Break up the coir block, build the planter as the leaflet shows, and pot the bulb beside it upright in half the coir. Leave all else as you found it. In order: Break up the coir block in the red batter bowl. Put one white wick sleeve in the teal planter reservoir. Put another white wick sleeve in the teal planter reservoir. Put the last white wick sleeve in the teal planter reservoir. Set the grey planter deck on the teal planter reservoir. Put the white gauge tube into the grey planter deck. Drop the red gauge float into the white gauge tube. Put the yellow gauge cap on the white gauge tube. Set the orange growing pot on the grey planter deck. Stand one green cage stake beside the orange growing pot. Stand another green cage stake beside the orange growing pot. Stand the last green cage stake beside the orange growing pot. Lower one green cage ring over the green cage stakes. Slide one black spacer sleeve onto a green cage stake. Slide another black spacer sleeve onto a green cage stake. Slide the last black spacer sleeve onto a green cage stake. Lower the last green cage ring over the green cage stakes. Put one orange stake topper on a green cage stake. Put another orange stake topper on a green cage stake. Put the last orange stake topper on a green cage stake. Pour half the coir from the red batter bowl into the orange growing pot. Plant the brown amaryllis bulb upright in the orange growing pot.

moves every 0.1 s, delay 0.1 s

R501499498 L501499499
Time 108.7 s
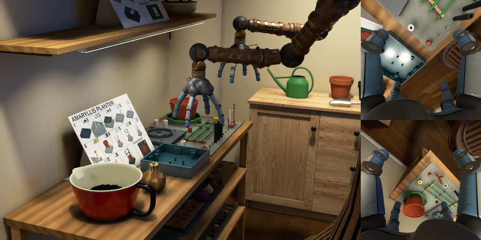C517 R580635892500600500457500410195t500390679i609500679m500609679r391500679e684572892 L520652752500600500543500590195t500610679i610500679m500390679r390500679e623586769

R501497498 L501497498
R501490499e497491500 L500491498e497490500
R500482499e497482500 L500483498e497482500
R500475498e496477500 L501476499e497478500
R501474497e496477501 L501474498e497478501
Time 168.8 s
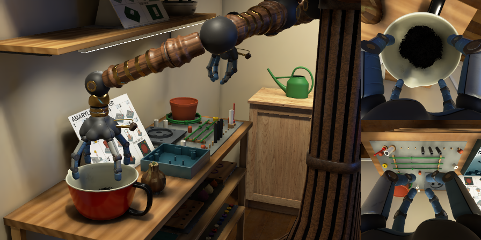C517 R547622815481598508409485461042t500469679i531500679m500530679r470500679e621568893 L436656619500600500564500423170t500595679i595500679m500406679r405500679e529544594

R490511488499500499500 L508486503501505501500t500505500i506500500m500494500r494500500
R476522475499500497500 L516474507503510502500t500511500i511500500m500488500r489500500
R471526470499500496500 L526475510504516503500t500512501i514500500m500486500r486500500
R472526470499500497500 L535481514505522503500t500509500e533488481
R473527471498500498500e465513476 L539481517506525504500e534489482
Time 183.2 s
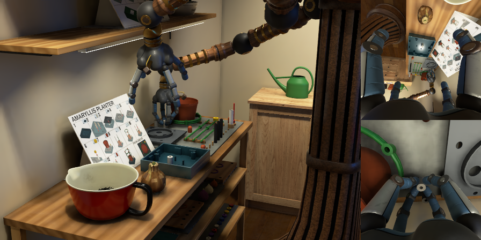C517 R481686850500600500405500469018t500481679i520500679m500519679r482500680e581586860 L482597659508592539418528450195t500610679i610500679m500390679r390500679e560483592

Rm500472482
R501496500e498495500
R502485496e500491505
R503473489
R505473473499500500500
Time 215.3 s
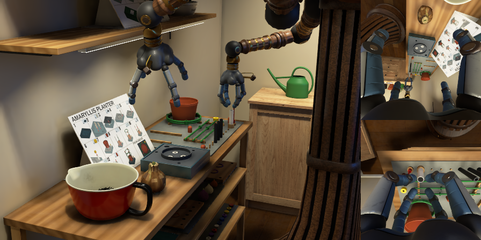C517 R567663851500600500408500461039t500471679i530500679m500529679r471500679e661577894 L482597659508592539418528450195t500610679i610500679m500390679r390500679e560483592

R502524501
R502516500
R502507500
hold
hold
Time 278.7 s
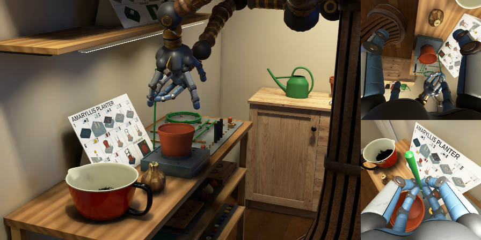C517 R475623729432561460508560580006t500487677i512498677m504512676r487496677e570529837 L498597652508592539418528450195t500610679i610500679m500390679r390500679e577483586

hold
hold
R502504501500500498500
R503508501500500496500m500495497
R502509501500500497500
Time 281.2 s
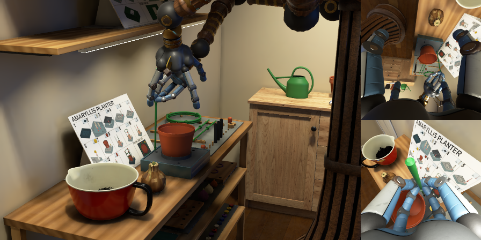C517 R475624729435566462511558581005t500487677i511497676m504512676r487497677e568523833 L498597652508592539418528450195t500610679i610500679m500390679r390500679e577483586

R502506500501500499500t500503498
R502507501
R502509501
R502513501t500504498m495494497
R502517501t500506497i493504496m494494497r509505495
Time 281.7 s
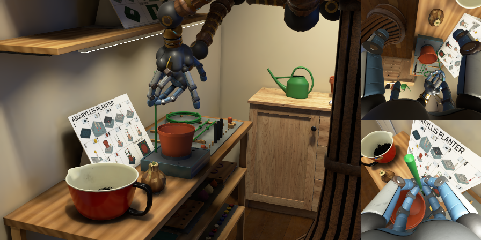C517 R475627729436567462512557581004t500487677i511496676m506511676r488496677e567523830 L498597652508592539418528450195t500610679i610500679m500390679r390500679e577483586

R502516501t500507496i491505495m494493496r510506495
Rt500508495i490506494r510507495
Rt500509495
hold
hold
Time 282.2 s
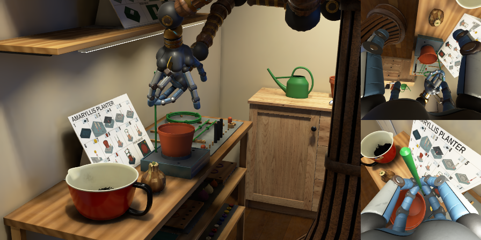C517 R475628729436567462512558581003t500485678i512494676m507508674r490493675e567525830 L498597652508592539418528450195t500610679i610500679m500390679r390500679e576483586

R502508501e498505497
R502501501e498499496
R501496501e499495497
R502492500
R502492500
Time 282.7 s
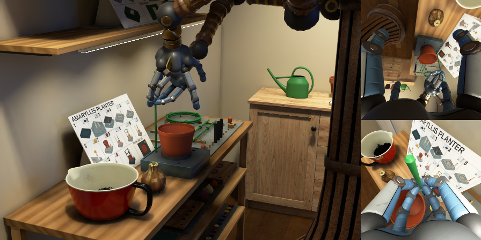C517 R475626729437568462513557581004t500487677i511497676m506511675r488496677e567523830 L498598652508592539418528450195t500610679i610500679m500390679r390500679e576483586

R503495500t500503498i495503497m494495497r507503496
hold
hold
R503500502m495494497r508503496
R505501504
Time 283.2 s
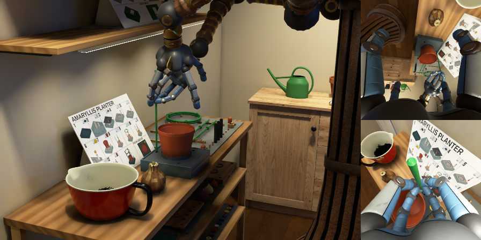C517 R475625729437568463512557581005t500487677i511498676m504512676r487497677e567522831 L498597652508592539418528450195t500610679i610500679m500390679r390500679e577482586

hold
hold
hold
hold
R501500501
R499502502
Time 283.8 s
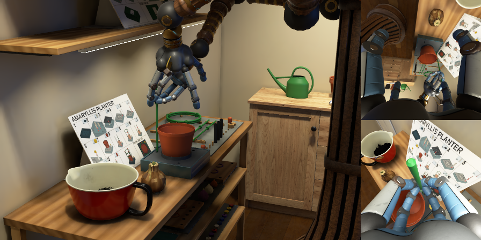C517 R476625730437568463512557581005t500488677i511498676m504513676r487497677e568522832 L498597652508592539418528450195t500610679i610500679m500390679r390500679e576482586

R500504502
R501505501
R502507501
R502508501
R501509501
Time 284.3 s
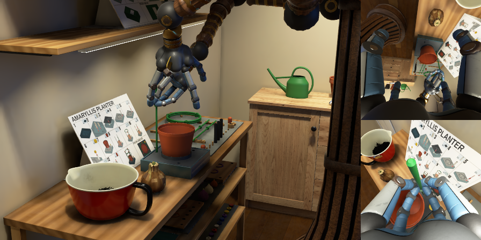C517 R475629730437568462513557581005t500488677i511498676m504513676r487497677e567524832 L498597652508592539418528450195t500610679i610500679m500390679r390500679e576482586

R501509501
R502505500
hold
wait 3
R502499501
hold
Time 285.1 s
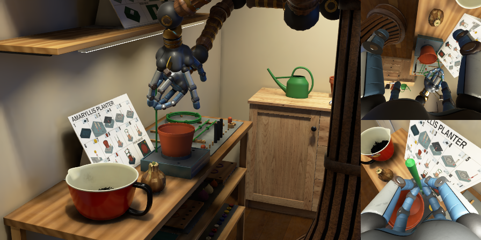C517 R475632730437568463513557581005t500488677i511498676m504513676r487498677e567528832 L498597652508592539418528450195t500610679i610500679m500390679r390500679e576482586

hold
hold
R502505501
R502510501m496494497
R502508500t500500499i499502499m496498499r504502498
Rt500494501i506502501m496505501r496502500
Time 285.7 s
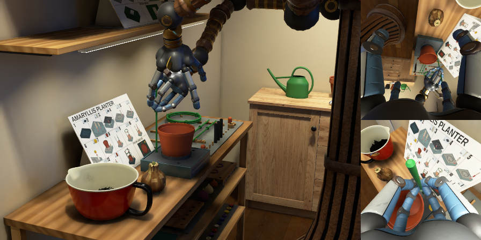C517 R475635730437568462512557581005t500488677i511498676m504513676r487498677e567530832 L498597652508592539418528450195t500610679i610500679m500390679r390500679e576482586

Rt500490503i511502503m496509503r491502502
Rt500491502i511502503m496509502r491502501
Rm497509502r492502501
Rm497507502r496501501
R501500501m499503501r497502501
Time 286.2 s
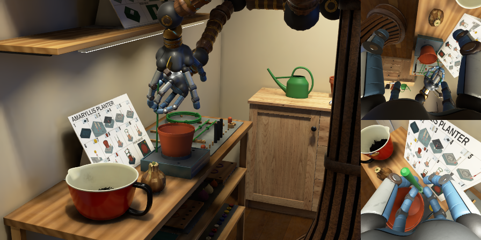C517 R476635730437568463512557581026t500477679i522500679m500523678r478499678e567531832 L498597652508592539418528450195t500610679i610500679m500390679r390500679e576482586

R501500501500500501500m500499500
R502500501499500504500
R503500501498500507500
R503500501497500508500m500498500r499502501
R503500500497500509500m500498500
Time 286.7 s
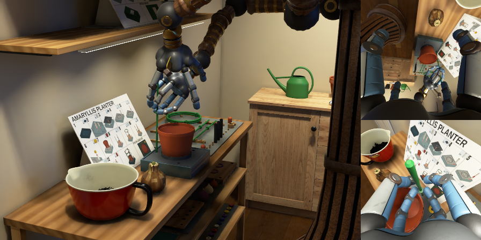C517 R476635731432563461509559580027t500477679i523500679m500524679r477499678e569537835 L498597652508592539418528450195t500610679i610500679m500390679r390500679e576482586

R503500500497500509500
R503500500497500509500m500498499
R503500500497500509500
R503499500497500509500
R503499500497500510500
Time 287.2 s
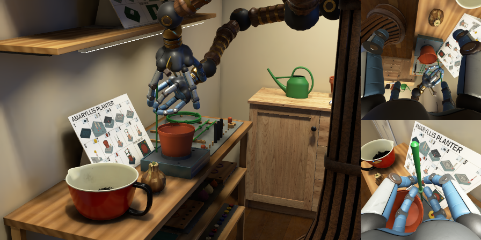C517 R476635731424550458499564577026t500477679i523500679m501523679r477499679e575555843 L498597652508592539418528450195t500610679i610500679m500390679r390500679e576482586

R503500500497500510500
R503500501497500509500m499499499r500502500
R502500501497500508500
R502499500498500506500
Rm498499500
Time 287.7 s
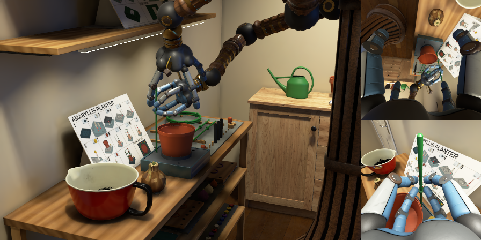C517 R476635731417536457490566574025t500477679i523500679m501522678r476500679e583573846 L498597652508592539418528450195t500610679i610500679m500390679r390500679e576482586

Rm498500500r501501500
hold
hold
Rt500504500i495500500m499496500r507500499
Rm500496500r507499499
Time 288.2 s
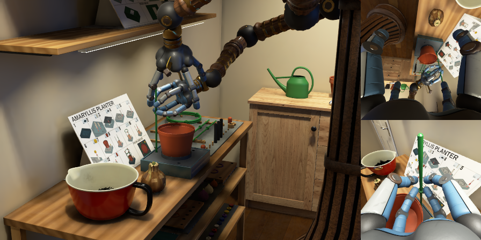C517 R476634731417534456489566574025t500477679i523500679m500522678r476501680e585575846 L498597652508592539418528450195t500610679i610500679m500390679r390500679e576483586

Rt500504500i494500500m500496500
Rt500504500i494500499m500495500r506500499
Rt500504500i494500500m500495500r505500500
Rt500500501i499500499m500495500r505500500
Rt500499500m500497500r500500499
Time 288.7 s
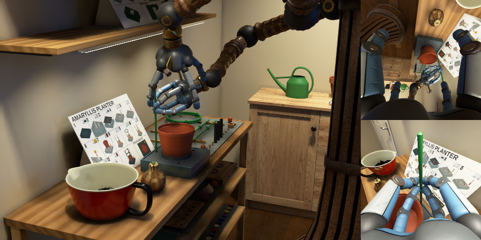C517 R476634731417534456488566574014t500483679i517500680m500517679r484500680e585575846 L498597652508592539418528450195t500610679i610500679m500390679r390500679e576482586

Rt500505497i492500495m499495496r506500496
Rt500509495i486499493m499490493r511501493
Rt500512494i483499492m499486492r515501492
Ri485498493m499488493r515501492
hold
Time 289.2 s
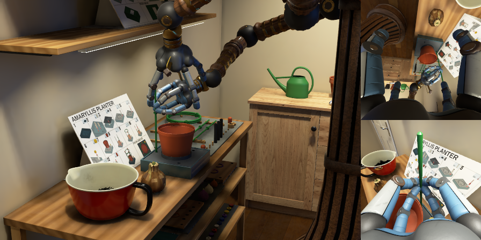C517 R476634731417534456489566574010t500484678i514501679m501514678r486499678e585575846 L498597652508592539418528450195t500610679i610500679m500390679r390500679e576482586

Rt500509495i486497492
Rr513502493
hold
hold
R501504501t500518489i473496482m498476485r525502483
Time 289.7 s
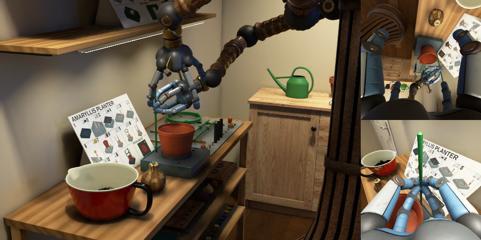C517 R476634731417534456489566574009t500484678i514501679m501513677r487499678e585575846 L498597652508592539418528450195t500610679i610500679m500390679r390500679e576482586

R501509501t500529479i458497465m498461469r540502467
R502512500t500535472i451497454m498456460r545503458
R502513500i451498453m496459462r542505460
R502512501m494462465r540507462
R501509501i451501454m496461462r541505460
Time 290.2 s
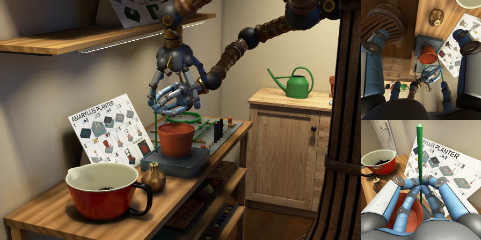C517 R476636730416533456488566574002t500485678i514499679m504507674r492495675e586578846 L498597652508592539418528450195t500610679i610500679m500390679r390500679e576482586

R501500501
R501492501e496492501
R501491500e497494501
hold
hold
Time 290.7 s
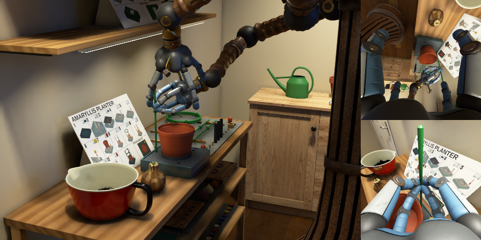C517 R476635731417534456489566574002t500486677i514500679m504508674r492496675e585576847 L497598652508592539418528450195t500610679i610500679m500390679r390500679e576483586

hold
R501503501
R500508501
R501509500
R502509500
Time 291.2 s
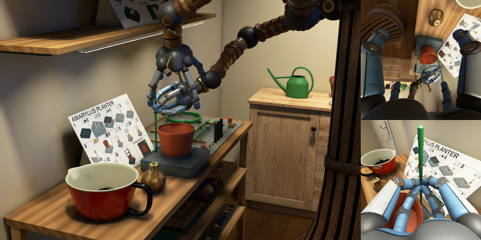C517 R476636731417534456488566574002t500486677i514500679m504508674r492496674e585577846 L498597652508592539418528450195t500610679i610500679m500390679r390500679e576483586

R502513500
R502515501
R501515501
R501513500
R501507500
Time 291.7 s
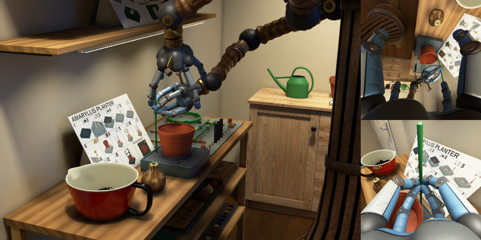C517 R476637731416533456487567573001t500485677i515499679m505506673r493495674e586580846 L499597652508592539418528450195t500610679i610500679m500390679r390500679e576483586

R501501500
R501494500
R501489501
R501489500
Rt500532475i451499454
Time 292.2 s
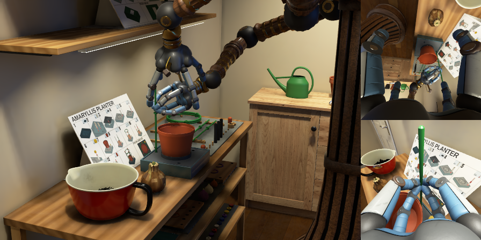C517 R476636731417535456489566574002t500487677i514501679m504508674r492497674e585576846 L497598652508592539418528450195t500610679i610500679m500390679r390500679e576483586

R502491500
hold
hold
hold
Rt500517489i471499480m498477483r523501483
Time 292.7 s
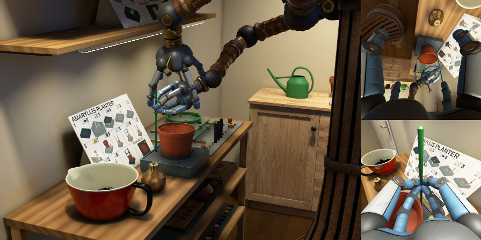C517 R477636730417535456489566574002t500487677i514501679m504508674r492497674e585575846 L498597652508592539418528450195t500610679i610500679m500390679r390500679e577482586

Rt500499500i499500500m500499500r501500500
Ri501500500m500501500r499500500
Rt500499499i501499499m500500499r499499499
Rt500499499i501499499m501499498r500499499
Rt500498499i501499499m501500498r499499499
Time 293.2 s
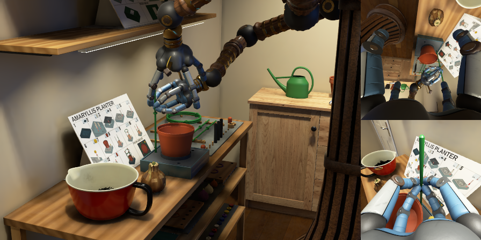C517 R476634731417534456489566574009t500484678i517502680m504512676r489498675e585575847 L498597652508592539418528450195t500610679i610500679m500390679r390500679e577482586

Rt500492501i508498499m499508501r491501502
Rt500493501i509498499m497512503r489502503
Rm496512503r489502503
Rt500498501i502500500m497506502r493501502
R509497505
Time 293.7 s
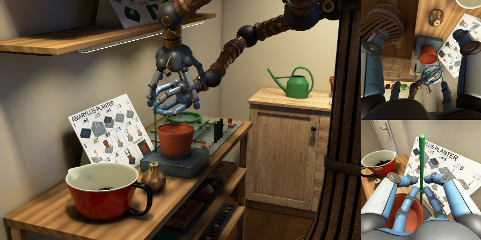C517 R476634731417534456488566574028t500476678i526500678m501524678r479499678e585575847 L498597652508592539418528450195t500610679i610500679m500390679r390500679e576483586

R522493511m500500501
R530493519498503498500t500501500m500501500r500501500e518501521
R532496525495508495500t500504498i495500498m500495498r505501498
R530501530492513491500t500501500i499500500m500499500r500501500
R528506534489517487500t500503499i496500499m500496499r503500499
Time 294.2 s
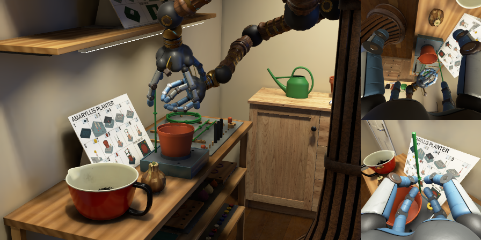C517 R489632740415537461498571571025t500478678i523500678m500523677r478500677e592575855 L498597652508592539418528450195t500610679i610500679m500390679r390500679e576483586

R526509537487520486500t500506497i492500496m500492496r508500496
R525510538486521485500t500499501i501500501m500502501r498500501e527518513
R523510539486521485500m500504502r496500502e527518511
R522512540487521485500e525516509
R520513540487521485500
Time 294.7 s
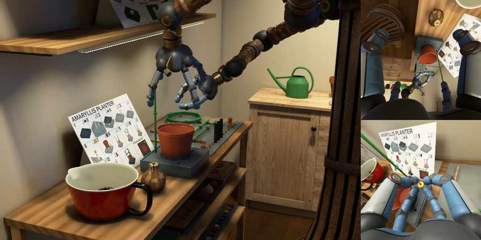C517 R501637759416551480537580548023t500478678i521500678m500521677r479500677e607583864 L498597652508592539418528450195t500610679i610500679m500390679r390500679e576483586

R519513540487521485500t500499500
R518514540487521485500
R518514541487522485500e522511506
R518514542487522484500e522511505
R518515541487521484500
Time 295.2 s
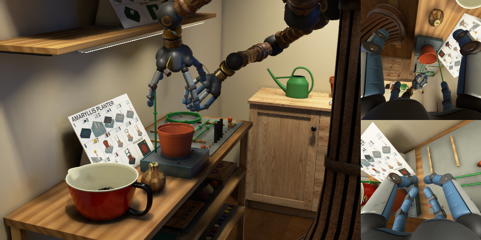C517 R512646784430572497572570502028t500476679i523500679m500524678r477500678e622590870 L498597652508592539418528450195t500610679i610500679m500390679r390500679e576483586

R518514542487521485500
R518514542487521485500
R518514541487521485500
R517514542487521485500
R517514541487520485500
